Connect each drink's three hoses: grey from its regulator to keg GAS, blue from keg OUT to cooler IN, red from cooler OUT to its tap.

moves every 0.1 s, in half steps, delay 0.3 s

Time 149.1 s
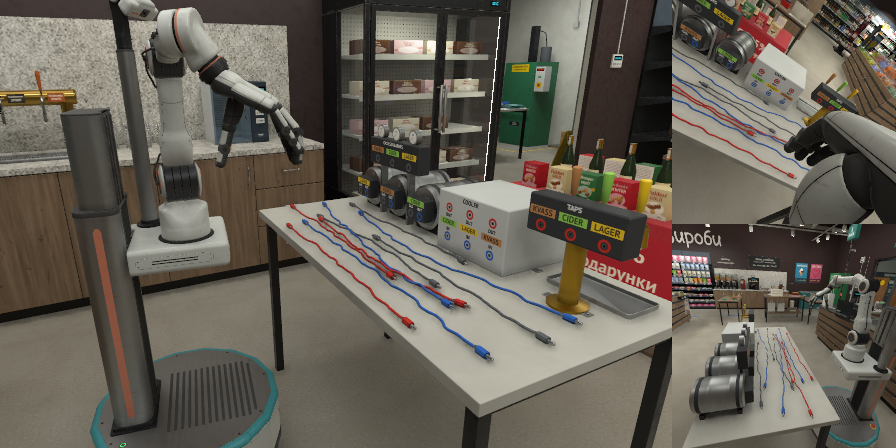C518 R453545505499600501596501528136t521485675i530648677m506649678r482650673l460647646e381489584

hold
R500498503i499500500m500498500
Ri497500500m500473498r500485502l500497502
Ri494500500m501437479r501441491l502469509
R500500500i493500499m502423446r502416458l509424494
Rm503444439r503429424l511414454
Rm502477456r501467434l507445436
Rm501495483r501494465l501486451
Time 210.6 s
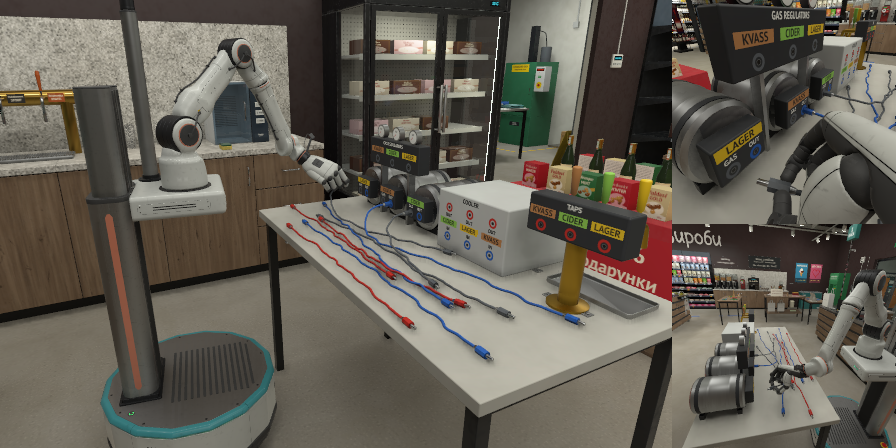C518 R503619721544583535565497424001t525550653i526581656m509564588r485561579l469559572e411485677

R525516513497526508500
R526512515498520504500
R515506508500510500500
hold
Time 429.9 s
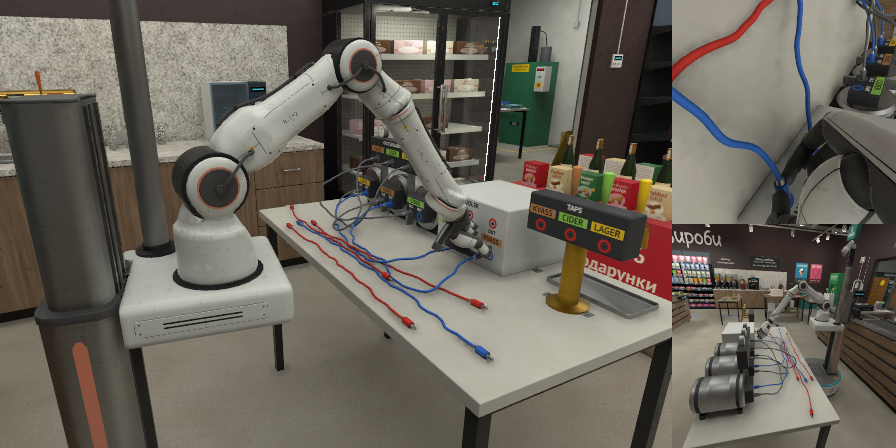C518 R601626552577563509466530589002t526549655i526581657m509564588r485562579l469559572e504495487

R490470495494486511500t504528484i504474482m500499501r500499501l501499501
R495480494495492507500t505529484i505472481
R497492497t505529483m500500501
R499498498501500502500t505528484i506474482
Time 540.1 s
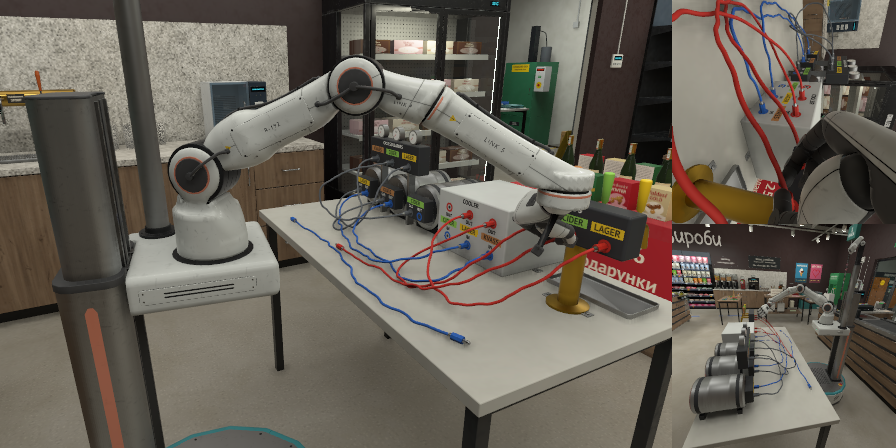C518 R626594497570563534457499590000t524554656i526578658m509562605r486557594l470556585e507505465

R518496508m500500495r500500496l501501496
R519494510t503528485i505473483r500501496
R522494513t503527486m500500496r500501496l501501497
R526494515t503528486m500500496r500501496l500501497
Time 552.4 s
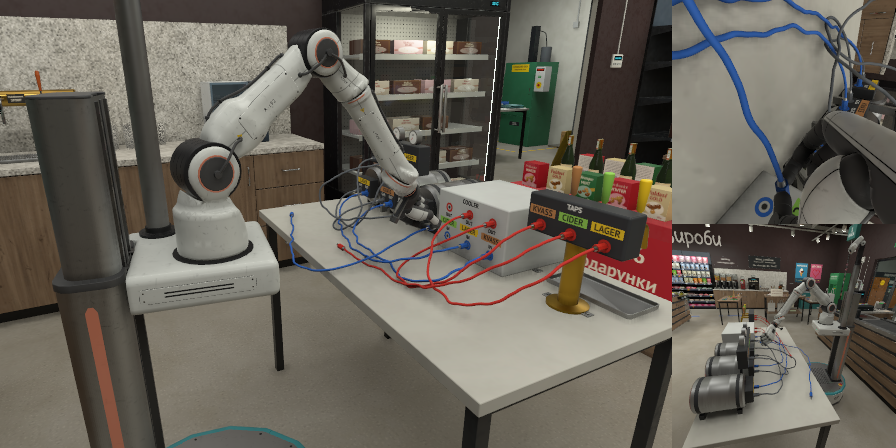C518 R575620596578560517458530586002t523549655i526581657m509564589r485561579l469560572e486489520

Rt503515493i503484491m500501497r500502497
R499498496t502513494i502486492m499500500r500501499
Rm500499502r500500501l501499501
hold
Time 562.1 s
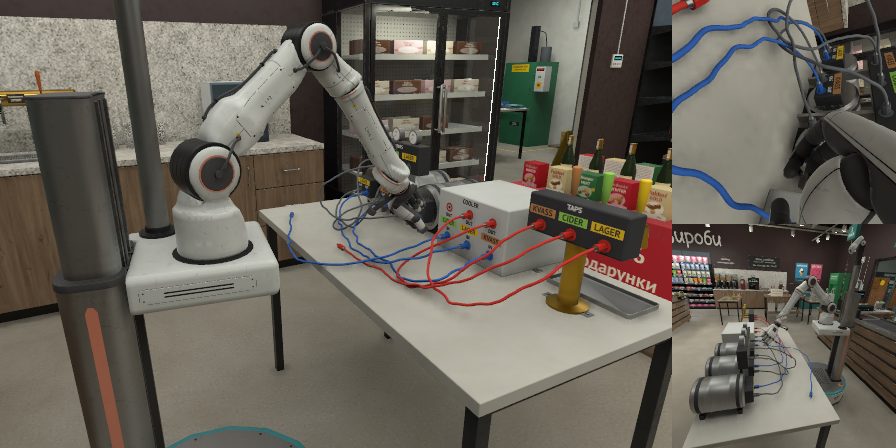C518 R564622595560579506483506598015t524540655i524593656m509561605r486557594l470555585e482486520

R455496494514524525500
R455496494512526524500
R455496494512526524500
R456498495514524525500
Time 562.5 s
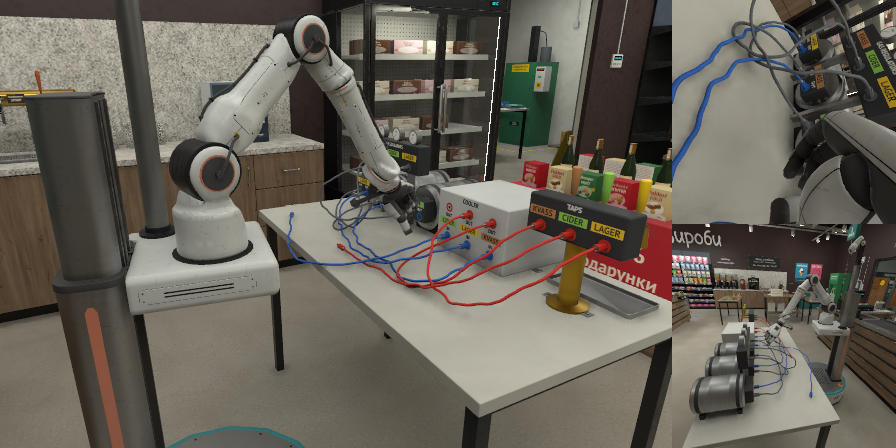C518 R552621594544590504505493600015t524541655i524592656m509561605r486557594l470555585e477481518

R455496494514524525500
R457498492512526524500
R457496492512526524500
R455498494512524524500
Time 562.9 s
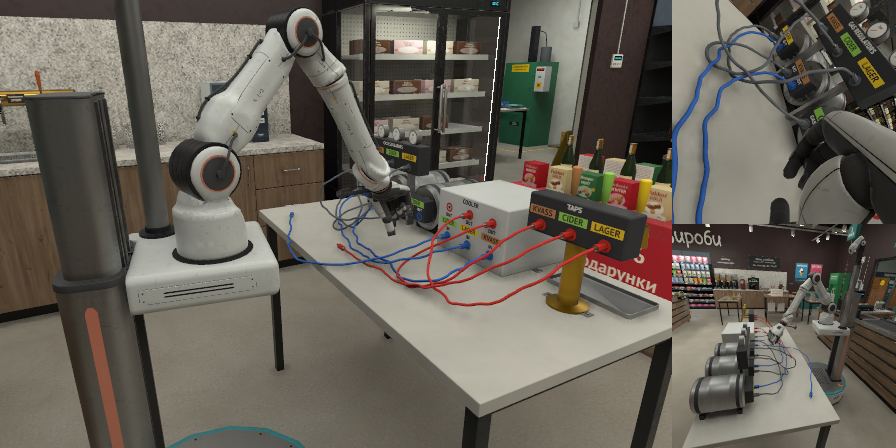C518 R542621594527596507526486595015t524541655i524592656m509561605r486557594l470555585e474478518

R454498492514524525500
R457498492514524525500
R455498491514526525500
R455498491512526524500
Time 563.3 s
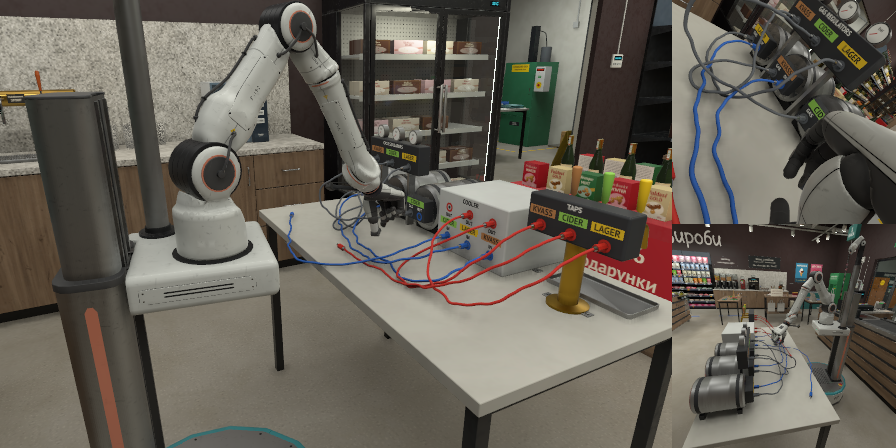C518 R532621593513598512545483588015t524541655i524592656m509561605r486557594l470555585e471476517

R454498492512524524500
R455500491514524525500
R455500491514526525500
R455500491514526525500
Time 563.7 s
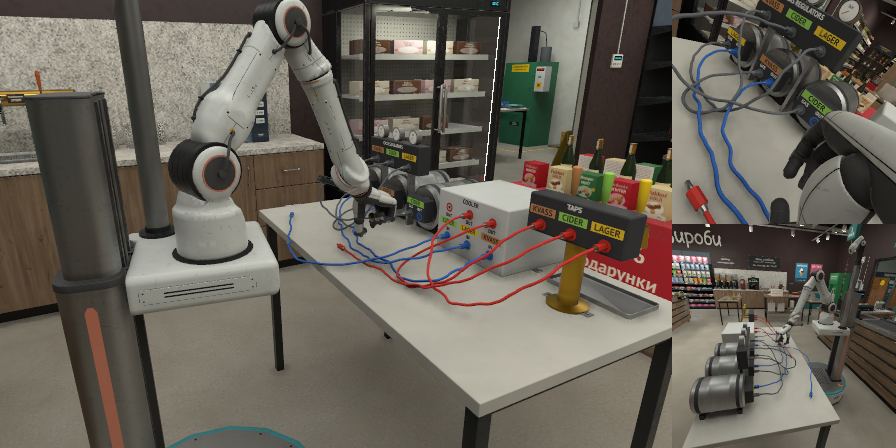C518 R522621592498598521564485575015t524541655i524592656m509561605r486557594l470555585e468474516

R458512491512524524500
R464528492512524524500
R478542493510520521500
R490550495507514515500
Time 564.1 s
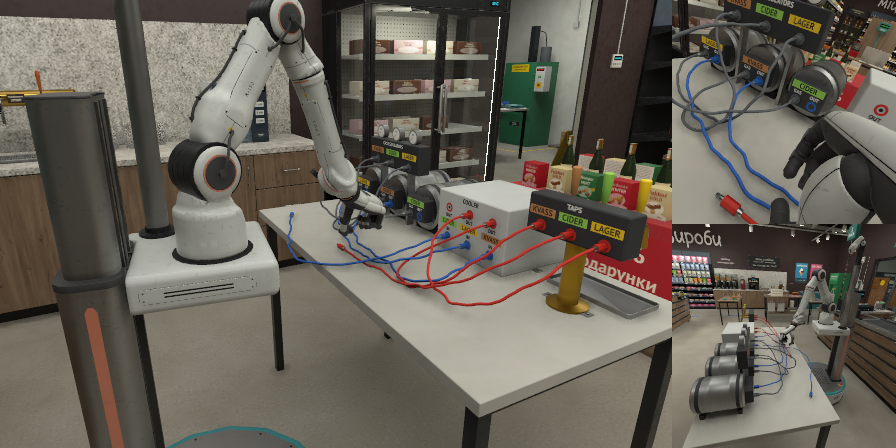C518 R511621591485593534581492558015t524541655i524592656m509561605r486557594l470555585e465473516

R499536496
R500514497501502502500
hold
hold
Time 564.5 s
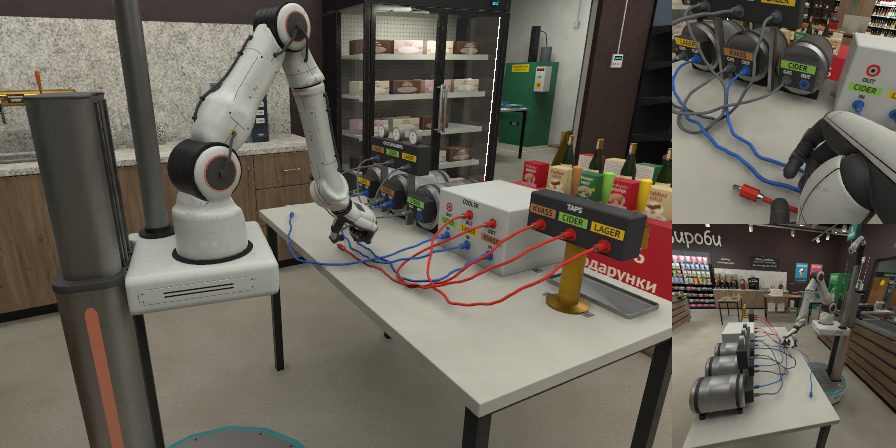C518 R506630591478588543589500546015t524541655i524592656m509561605r486557594l470555585e471479522

R492506512
R484514527501500502500
R477522541
R477526544
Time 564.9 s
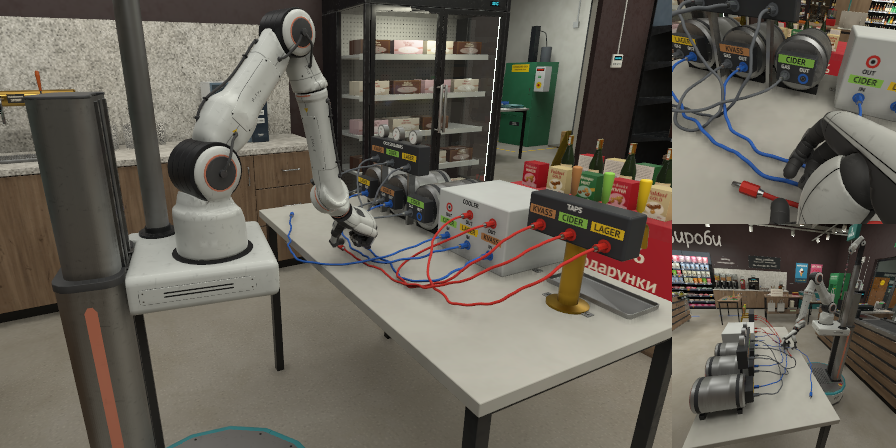C518 R506631591478587543589500546015t524541655i524592656m509561605r486557594l470555585e471479523

R484530530
R491530511502502499500
R490522498
R488514492
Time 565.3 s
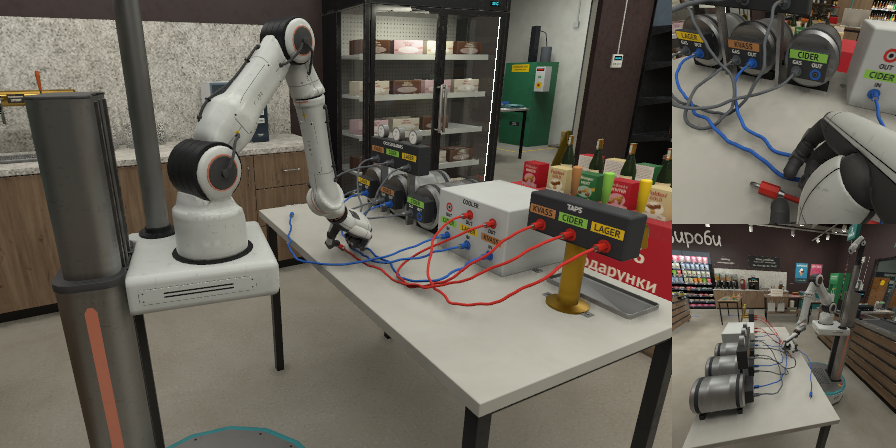C518 R502637600477587543589501546015t524541655i524592656m509561605r486557594l470555585e470485531

R489508491
hold
Rt500503500i500499500
Rt500505500i500499500
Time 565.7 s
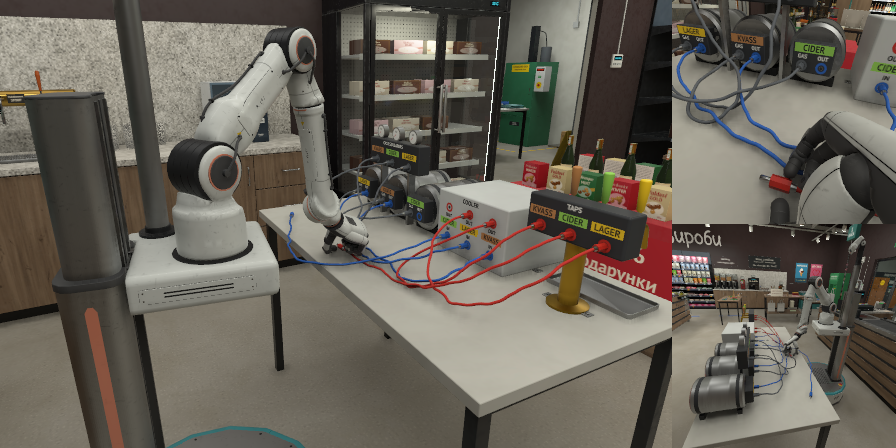C518 R500641601478587544589499545015t524541655i524593656m509562605r486557594l470555585e471487533

Ri500499500
Ri499500500
Rt500501500
Rt500501500
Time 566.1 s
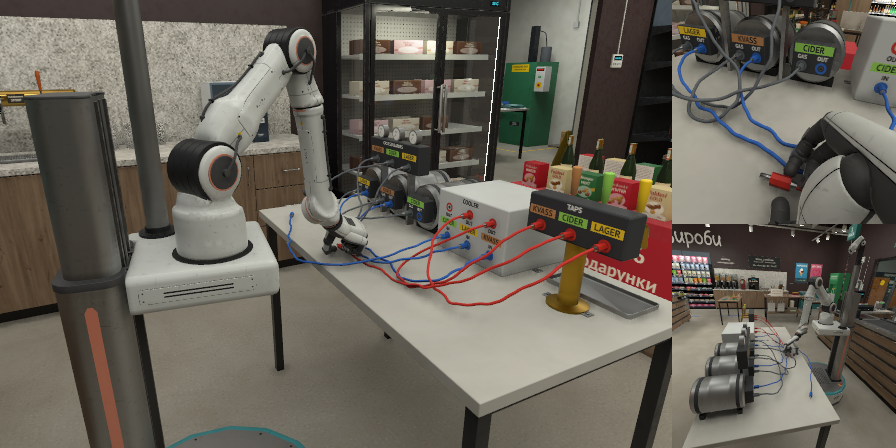C518 R500641601479587544589499545013t524543655i525594656m509562605r486557594l470555585e471488534

Rt500502500
Ri500500501
Rt500502500
hold
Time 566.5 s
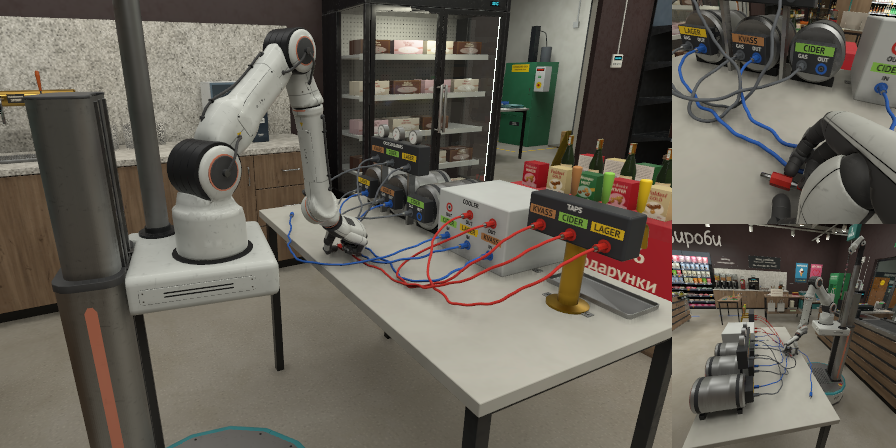C518 R500641601479587544589499545010t524547655i524595656m509562605r486557594l470555585e471488534

hold
Rt500501500
hold
Rt500501500
Rt500501500
Rt500501500
Rt500501500
Rt501503498i501493498m500500498r500500499l500500499
Rt500498500i500498500m499500500r499500500l500501500
Rt500501500i499500500l500500501
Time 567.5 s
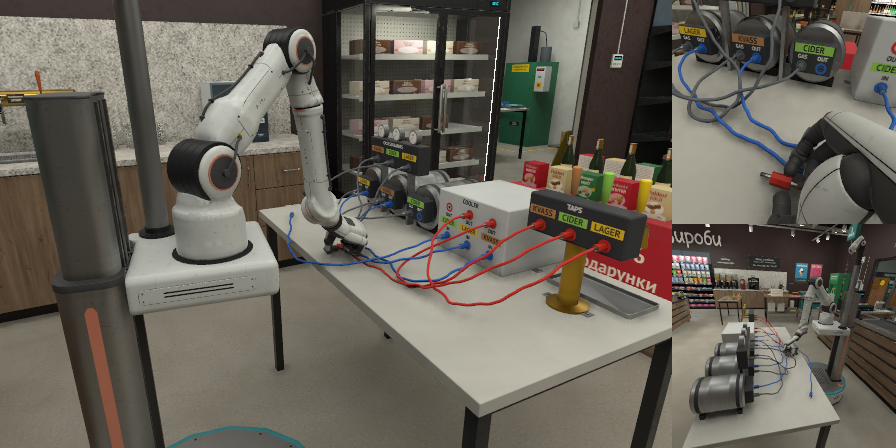C518 R500641600479587544589499545008t525549655i524595656m509562605r486557594l470555585e471488534

Rt499500501i499502501m500500501r500500501l500500501
hold
Rt500502500
hold
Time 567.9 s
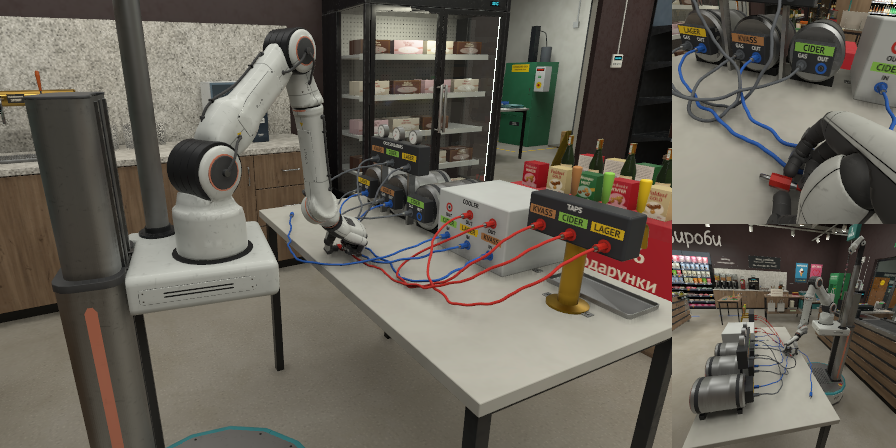C518 R500641600479587544589499545006t525550655i525593656m509561605r486557594l470555585e471488534

hold
Rt500501500
hold
Rt499501500
hold
Rt500501500
Rt500501500
hold
Rt500501500
Rt501506496i501491497m500500498r500500498l501500498
Rt502517490i503481492m500500495r500500496l501500496
Rt504525484i505473486r500500496l501501496
Ri505476488m500500495r500500496l501501496
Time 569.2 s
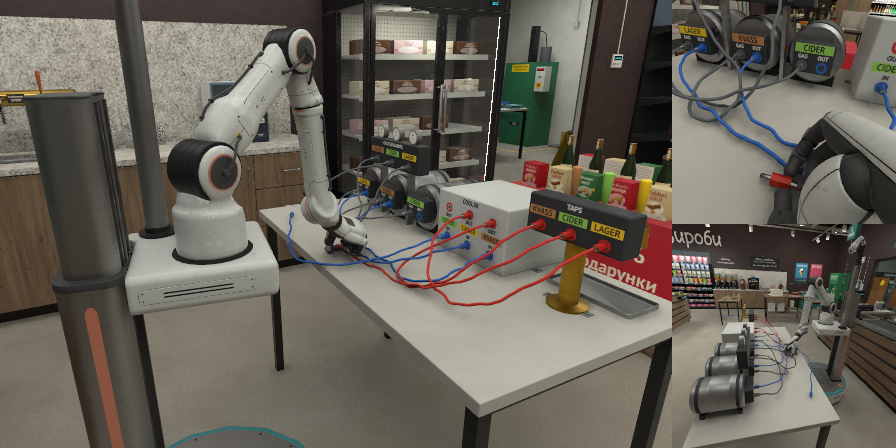C518 R500641600479587544589499545002t525554654i525593656m509561605r486557594l470555585e471488534

Rt503524486m500500496r500500496l501501496
Ri503477489m500500496r500500496
Rt504525485i495478489m500500496r500501496l500501497
Rt506526484i491481491m500500496r500501496l500501497
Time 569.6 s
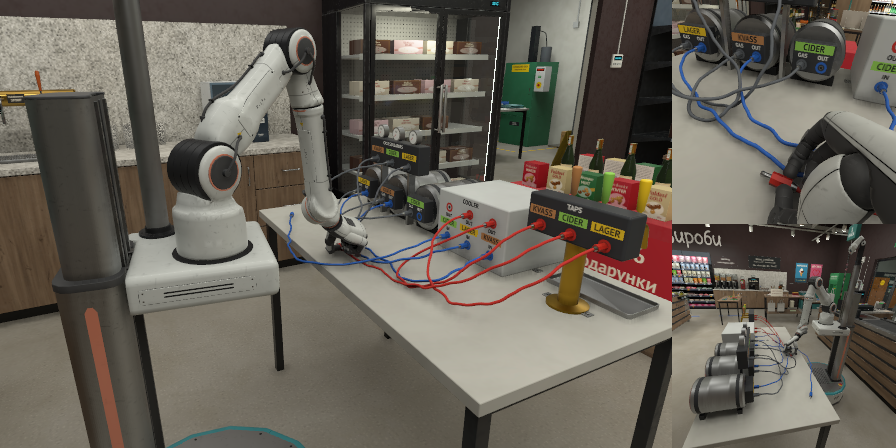C518 R500641600478587544589499545000t526557652i532587654m509562599r486557589l470556580e471488534

Rm500500496r500501496l500501497
Ri498476486m500500496r499501496l500501497
hold
Rm500502498r499502498l500501498
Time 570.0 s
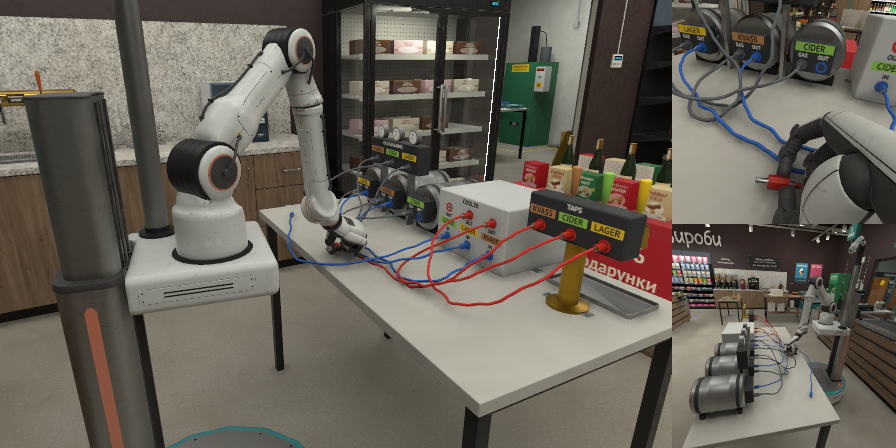C518 R500641600478587544589500545000t522558653i534586655m509562594r486558584l470558576e471487533

hold
hold
R498480494500504500500i505474486m500501499r500502499
R499454493498512501500
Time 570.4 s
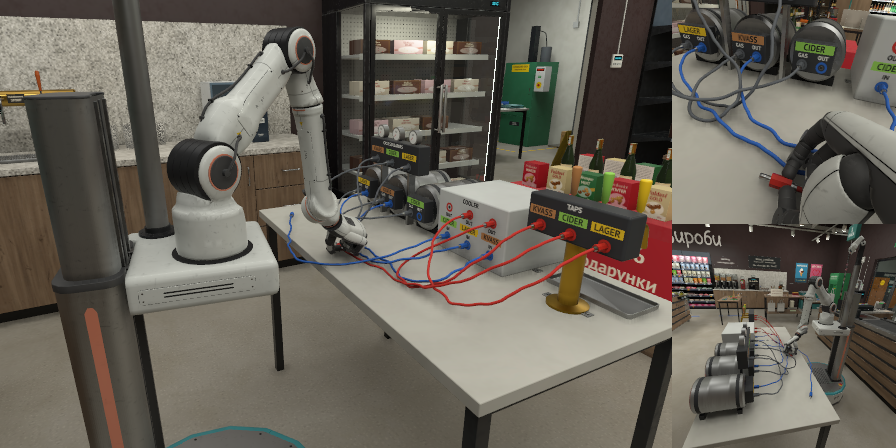C518 R500641601478587544589500545000t521558653i525587655m509563590r486559581l469559573e471487533

R513438494499522498500
R529440491497532497500
R543452489496536495500
R548468488495536497500
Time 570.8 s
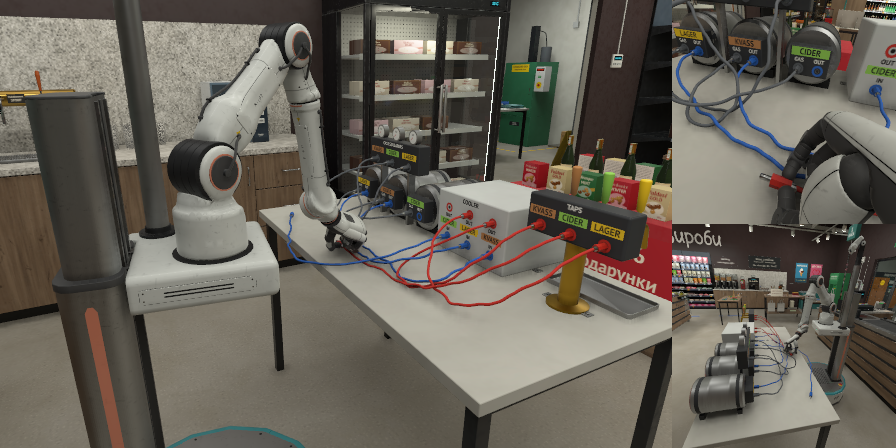C518 R500635600481587545592500540000t523557653i526587656m509564589r486561580l469559572e465481530

R553476488495538497500
R552476490495538494500
R552476490495538494500
R552476487495538494500
